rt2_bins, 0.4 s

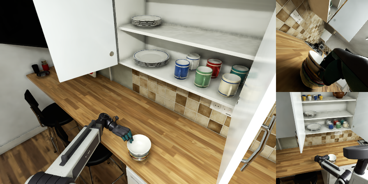R 424 -305 1011, -33 -49 -80, -46 -66 59, 0, tips 15 36 121, 23 49 119, 6 48 121, -8 29 64, -17 31 56. Camera -272 -323 1863, 83 -4 -56, -5 -100 -1

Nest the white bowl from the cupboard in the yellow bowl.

0 128 128 127 128 128 128 255 125 97 146 132 141 134 130 144 138 128 128 128 128 128 128
